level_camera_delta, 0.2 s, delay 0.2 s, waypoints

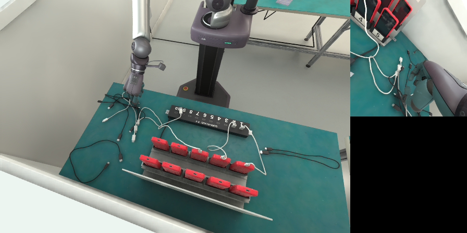R -215 648 429, -16 99 -4, -29 -8 -95, 6, tips 18 32 106, 18 63 108, 6 43 75, -10 40 66, -22 39 59. Base. Camera 754, -5 89 45, 100 6 0

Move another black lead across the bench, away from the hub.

R502556476493528484499t499500501i500500500m500500500r500500500l500500500 B500500500
